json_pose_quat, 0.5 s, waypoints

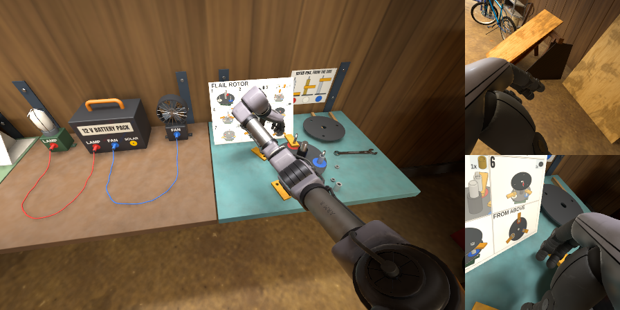R 437 -751 131, 2 -1 -100, -46 -89 0, 54, tips 15 12 124, 24 81 125, 5 81 125, -14 81 122, -35 82 110. L 538 459 343, 71 41 -57, 50 -87 0, 96, tips 15 12 123, 26 -105 124, 5 -106 125, -16 -106 122, -40 -102 103. Base. Head -58 45. Camera 203 -69 675, 37 -60 -71, -85 -53 0
{"right": {"position": [0.437, -0.751, 0.131], "rotation": [0.004, 0.972, -0.234, 0.014], "gripper": 0.054, "thumb": [0.015, 0.012, 0.124], "index": [0.024, 0.081, 0.125], "middle": [0.005, 0.081, 0.125], "ring": [-0.014, 0.081, 0.122], "little": [-0.035, 0.082, 0.110]}, "left": {"position": [0.538, 0.459, 0.343], "rotation": [0.120, -0.856, -0.230, -0.447], "gripper": 0.096, "thumb": [0.015, 0.012, 0.123], "index": [0.026, -0.105, 0.124], "middle": [0.005, -0.106, 0.125], "ring": [-0.016, -0.106, 0.122], "little": [-0.040, -0.102, 0.103]}, "base": [0.000, 0.000, 0.000], "head": [-1.016, 0.784]}

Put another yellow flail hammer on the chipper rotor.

{"right": {"position": [0.467, -0.720, 0.056], "rotation": [-0.002, 0.985, -0.171, 0.001], "thumb": [0.015, 0.013, 0.124], "ring": [-0.014, 0.082, 0.122], "little": [-0.035, 0.081, 0.110]}, "left": {"rotation": [0.120, -0.856, -0.229, -0.447]}}
